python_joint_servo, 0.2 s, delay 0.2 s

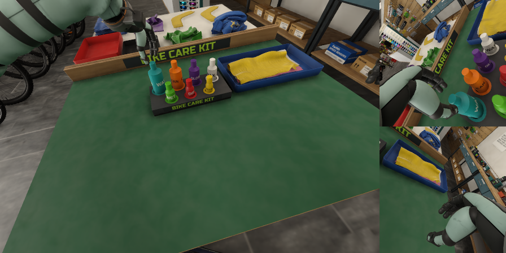R joints 134 92 -88 120 -124 93 -142, 556 -255 161, 0 0 -100, 99 -12 0, 41, tips 12 13 105, 18 66 106, 3 66 105. L joints 110 76 -64 96 105 -91 71, 659 242 151, 1 1 -100, -100 6 -1, 37, tips 13 -14 105, 18 -64 105, 3 -64 106. Torso joints 80. Base. Camera 273 21 356, 58 20 -79, 21 -97 -9
right.servo_j([2.338, 1.600, -1.544, 2.088, -2.159, 1.616, -2.481])
right.gripper.move(0.041)
right.move_thumb(0.012, 0.013, 0.105)
right.move_index(0.018, 0.066, 0.106)
right.move_middle(0.003, 0.066, 0.105)
left.servo_j([1.925, 1.329, -1.124, 1.675, 1.826, -1.587, 1.245])
left.gripper.move(0.037)
left.move_thumb(0.013, -0.014, 0.105)
left.move_index(0.018, -0.064, 0.105)
left.move_middle(0.003, -0.064, 0.106)
torso.move(0.080)
base.move(0.000, 0.000, 0.000)

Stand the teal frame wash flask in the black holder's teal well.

right.gripper.move(0.052)
right.move_thumb(0.012, 0.006, 0.105)
right.move_index(0.018, 0.073, 0.106)
right.move_middle(0.003, 0.073, 0.105)
left.servo_j([1.956, 1.411, -1.096, 1.737, 1.918, -1.636, 1.230])
left.gripper.move(0.048)
left.move_thumb(0.013, -0.008, 0.105)
left.move_index(0.018, -0.071, 0.105)
left.move_middle(0.003, -0.071, 0.105)
